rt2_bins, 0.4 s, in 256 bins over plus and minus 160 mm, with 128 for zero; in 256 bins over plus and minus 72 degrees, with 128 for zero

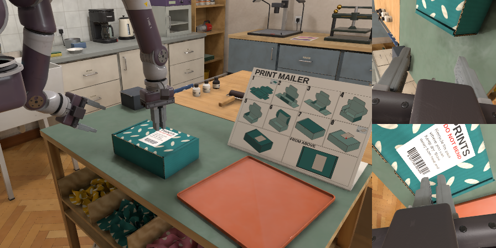R 493 -172 136, 1 0 -100, 96 -29 1, 12. L 385 19 144, 82 3 -57, -57 -2 -82, 70. Base. Camera -81 -813 524, 67 62 -41, 67 -74 -2

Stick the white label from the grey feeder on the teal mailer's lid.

0 98 66 153 128 128 94 12 128 128 128 128 128 128 66 128 128 128
